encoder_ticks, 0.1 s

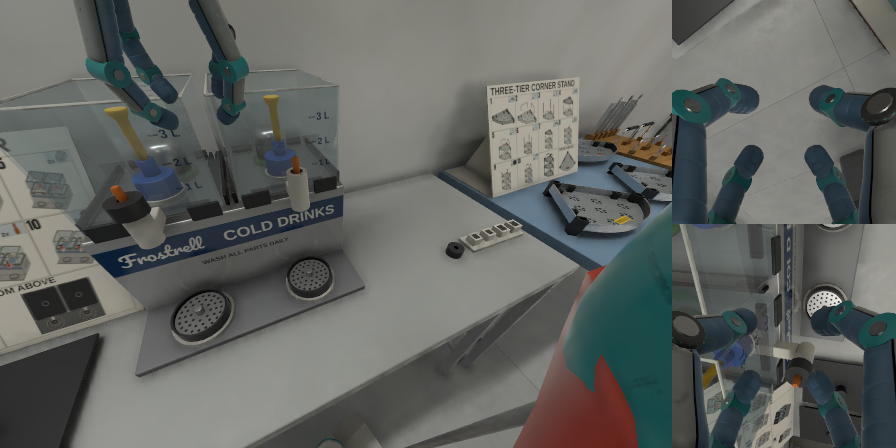R joints 96 42 -79 119 85 -87 -24, 396 -91 1063, 26 -5 -96, -48 86 -18, 48, tips 0 -31 123, 31 0 123, 0 31 123, -31 0 123. L joints 93 105 -122 135 -99 56 -44, 272 429 942, 1 0 -100, 0 -100 0, 45, tips 0 30 123, 29 0 123, 0 -29 123, -29 0 123. Torso joints 502. Base. Head -38 40. Camera 143 -52 1105, 60 -47 -64, -62 -79 0
3142,2530,1147,3397,3010,1063,1780,48,0,-31,123,31,0,123,0,31,123,-31,0,123,3109,3242,659,3582,918,2689,1543,45,0,30,123,29,0,123,0,-29,123,-29,0,123,502,0,0,2048,1615,2502

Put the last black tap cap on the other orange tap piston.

3134,2648,1165,3469,3048,1067,1733,48,0,-31,123,31,0,123,0,31,123,-31,0,123,3109,3243,659,3583,917,2690,1543,46,0,30,123,30,0,123,0,-30,123,-30,0,123,502,0,0,2048,1615,2503
